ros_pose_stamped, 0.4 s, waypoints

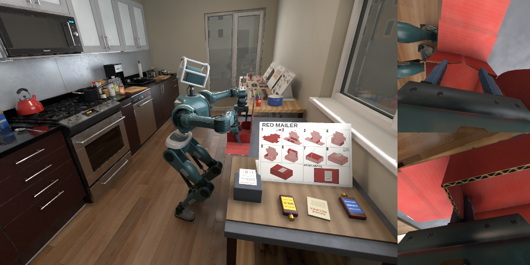R 384 -59 21, 29 2 -96, -7 100 0, 3. L 367 183 88, 1 0 -100, 100 7 1, 72. Base. Camera 525 -1271 648, -31 85 -42, 95 32 -6
right_pose: {position: {x: 0.3841, y: -0.0590, z: 0.0205}, orientation: {x: -0.034, y: 0.988, z: 0.006, w: 0.148}}
right_gripper: {position: 0.0026}
left_pose: {position: {x: 0.3665, y: 0.1835, z: 0.0877}, orientation: {x: 0.682, y: 0.731, z: 0.003, w: 0.006}}
left_gripper: {position: 0.0716}
base: {forward: 0.0000, left: 0.0000, turn_left: 0.000}

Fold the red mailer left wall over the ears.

right_pose: {position: {x: 0.3733, y: -0.0597, z: 0.0175}, orientation: {x: -0.037, y: 0.988, z: 0.011, w: 0.147}}
right_gripper: {position: 0.0001}
left_pose: {position: {x: 0.3503, y: 0.1951, z: 0.1023}, orientation: {x: 0.644, y: 0.765, z: -0.014, w: 0.008}}
left_gripper: {position: 0.0583}
base: {forward: -0.0001, left: 0.0000, turn_left: 0.000}
